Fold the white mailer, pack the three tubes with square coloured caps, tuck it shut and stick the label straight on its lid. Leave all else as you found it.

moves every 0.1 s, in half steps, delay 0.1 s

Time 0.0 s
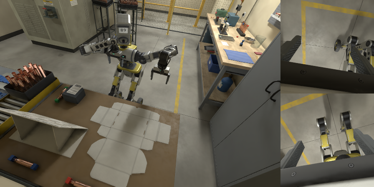C545 R459664502501600500407500536110e394639512 L550661447500600500406500535110e580626510

hold
R500496500 L500496500
R500488500e500488500 L500488500e500488500
R500476500e500474500 L500476500e500474500
R500464500e500464500 L500464500e500464500
R500456500e502458501 L500456500e498458499
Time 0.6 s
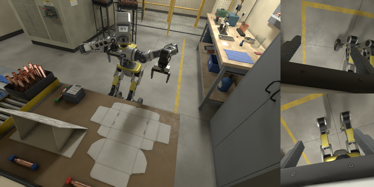C545 R459660502500600500407500536110e394636512 L550657447500600500406500535110e580624510

R500450500e502454501 L500450500e497454500
R500454500e502456501 L500454500e497456500
R500458500e500460500 L500458500e500460500
R500460500e500460500 L500460500e500460500
R500460500e500460500 L500460500e500460500
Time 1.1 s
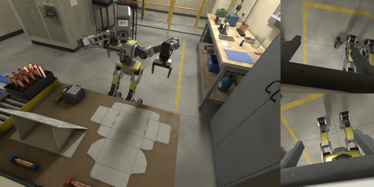C545 R459647502500600500407500536110e394624512 L550644447500600500406500535110e579612510

R500462500e500462500 L500462500e500462500
R500464500e500462500 L500464500e502464501
R500462500e500462500 L500462500e500462500
R500462500e500462500 L500464500e500462500
R500462500e500462500 L500464500e500462500
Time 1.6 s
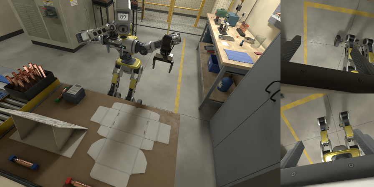C545 R459637502500600500407500536110e394613512 L550634447500600500406500535110e579601510

R500464500e500462500 L500462500e500462500
R500462500e500462500 L500460500e500462500
R500462500e500462500 L500462500e500462500
R500464500e500462500 L500464500e502462501
R500464500e498462499 L500464500e503462500
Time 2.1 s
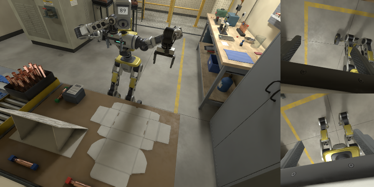C545 R459626502501600500407500536110e394603512 L550623447500600500406500535110e579591510

R500470500e497466498 L500470500e506464499
R500480500e498476499 L500482500e504476501
hold
hold
L500498500
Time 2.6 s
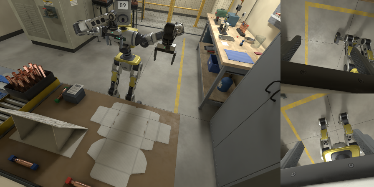C545 R459621502501600500407500536110e394596512 L550618447500600500406500535110e580584510

hold
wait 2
R500500500
L504500501500498500500
L508504503499496502500
L514506505499494502500
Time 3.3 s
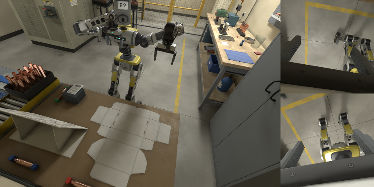C545 R459621502501600500407500536110e394596512 L550618447500600500406500535110e580584510

L515508506500494503500e511508513
L517510507499492504500e511508515
L519512508498490506500e516514519
L522516511498490506500e517518517
L522520511501490506500e518522516
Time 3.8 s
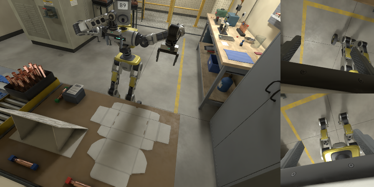C545 R459621502501600501407500536110e394596512 L555621449496600498404496527110e583587513

L519522511500490507500e519528514
L517526510500490507500e518528516
L513530509501490508500e518532513
L507534507500490510500e517536510
L501536508502492511500e517540510
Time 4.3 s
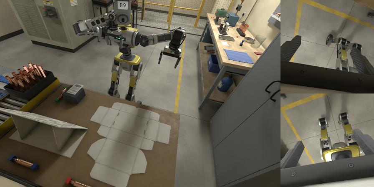C545 R459621502501600500407500536110e394596512 L560628452488599498402489518110e589595518

L495538506502494511500e515544506
L485538504502494511500e511542498
L477538501502496511500e509544494
L471538499502500511500e507548490
L462536498501502508500e503546485
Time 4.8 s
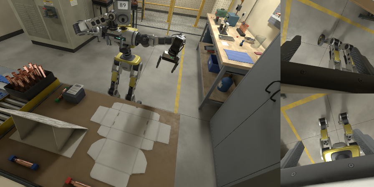C545 R459621502501600500407500536110e394596512 L557637453479598498403479513110e593606518

L454532496501504508500e499542477
L447526494500506507500e496534475
L443520494498508506500e494528471
L440516494499508504500
L437512494498510503500
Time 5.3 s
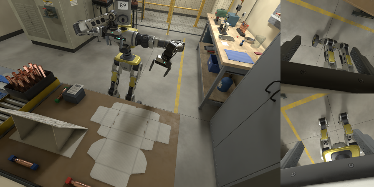C545 R459621502500600500407500536110e394596512 L544646452472596500406472517110e592617512

L438508497496510499500e486516465
Re500498500 L440502498494510498500e483504466
Re500502500 L440498498494512498500e483496466
L440494498492512497500e478494465
Re500502500 L438490500490512493500e478486462
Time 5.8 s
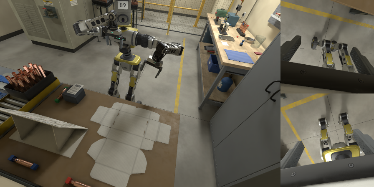C545 R459621502500600500407500536110e394596512 L528647451471596499407473526110e588620503

L449490503491512491500e478480469
L459490502491510491500e481480474
L463490503491508491500e484478478
L469490502491506491500e484476481
L475490504491506491500e486478485
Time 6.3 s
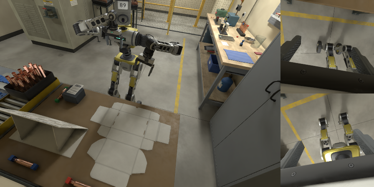C545 R459621502500600500407500536110e394596512 L514645452480598493409484538110e582615495

L479490505491506491500e487476488
L483490503491504491500e487472491
L486490502491502491500e490476493
L489492502492502494500e491480496
L492492501494502495500e492482497
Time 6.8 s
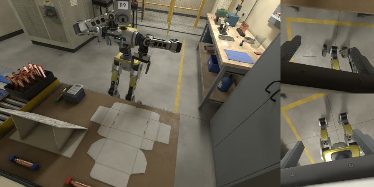C545 R459621502500600500407500536110e394596512 L509642453487598486410494542110e579609491

L494494501495502494500e494488495
L497496500
L497498500497500498500
L500498500498500499500
L500498500
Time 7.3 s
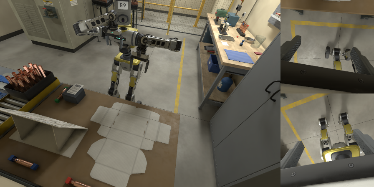C545 R459621502500600500407500536110e394596512 L508641453491598481410500543110e577606490

hold
hold
hold
B496500504
B487500514
B474499527
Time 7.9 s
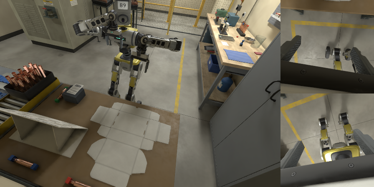C545 R459621502501600501407500536110e394596512 L508641453491598481410500543110e577606491

L504498505 B461499540
L504498505 B450498551
R503498502 B443497559
B439496563
B438496565
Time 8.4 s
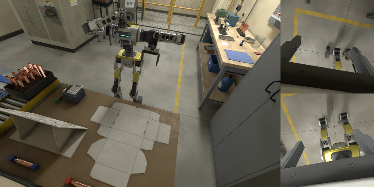C545 R477621521500600501402500520110e411596521 L533641481494598480404500528110e595606530

L500500500 B439497563
L500500500 B444497558
B452497550
B462498540
B474499528
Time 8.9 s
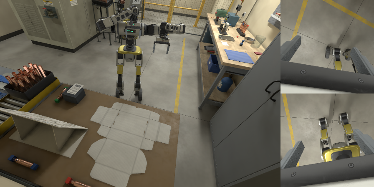C545 R496621554500600500400500497110e431596539 L559641528498598479400500506110e609606589

R500502497 L498502496 B487500515
R498502496 B500500508
B513500512
L501502496 B524501525
L502502497 B534502540
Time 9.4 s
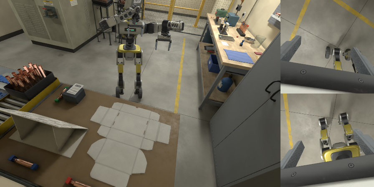C545 R499621560500600500400500491110e437596540 L565640538500598479400500499110e610606602

B543502552
L503500500 B551502560
R501500498 B557503567
B561504572
L502502501 B563505575
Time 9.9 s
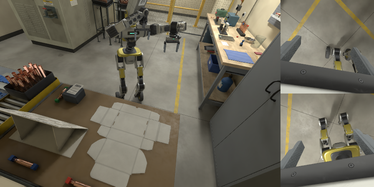C545 R517621541500600501404500471110e460596509 L586640532504598480402500479110e617606604

B563505575
B560504572
B556504566
B550503559
B542502549
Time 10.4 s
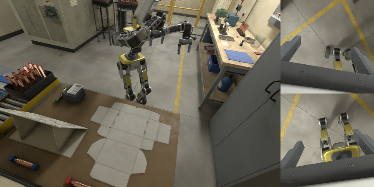C545 R548621521500600501416500446110e501596475 L616641531509598482412500453110e627606609

B532501538
L497498500 B521501526
B510500513
R497500500 L498498499 B504500499
B507500488
